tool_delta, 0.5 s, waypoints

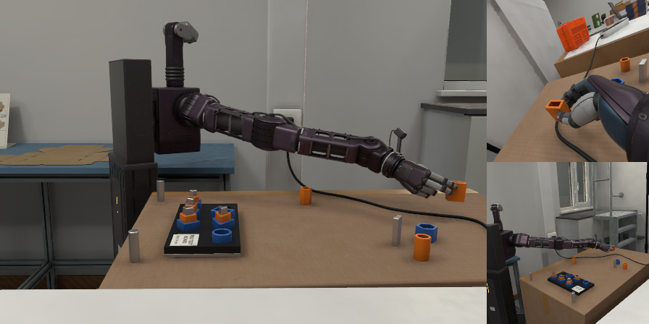R 471 239 965, 90 42 -8, -9 0 -100, 15, tips 13 25 104, 20 52 106, 5 52 105, -8 35 47, -18 35 43. Base. Camera 321, 0 19 98, 100 -1 0

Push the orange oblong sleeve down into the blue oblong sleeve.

R602494453502500499485t502514496i499492497m500493497r500500500l500500500 B500500500
